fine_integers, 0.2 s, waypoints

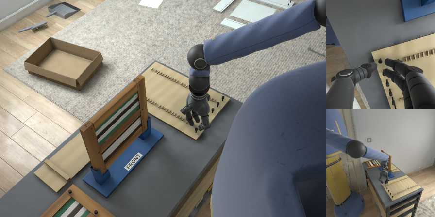R 662 135 67, 2 -3 -100, 87 50 0, 18, tips 0 -21 176, 15 19 178, -15 19 178. Base. Camera -196 296 1189, 65 -1 -76, -5 -100 -2
66177,13510,6667,15542,26953,-240,1775,0,-2096,17643,1517,1927,17821,-1517,1931,17806,0,0,0

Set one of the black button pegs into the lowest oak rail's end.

66180,13334,4846,15531,26946,-213,1810,0,-2120,17652,1517,1913,17834,-1517,1972,17865,-11,5,-2
